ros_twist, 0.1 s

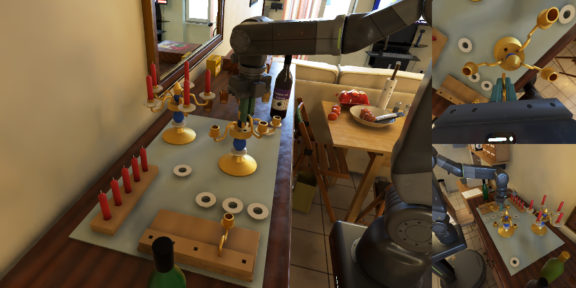R 480 -173 213, 1 0 -100, -71 -70 0, 7. Base. Camera 408 521 563, 18 -82 -54, -97 -25 4

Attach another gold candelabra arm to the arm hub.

twist: {linear: {x: -0.009, y: -0.054, z: 0.019}, angular: {x: 0.01, y: 0.03, z: -0.39}}
gripper: {position: 0.000}
cmd_vel: {linear: {x: 0.000, y: 0.000}, angular: {z: 0.00}}
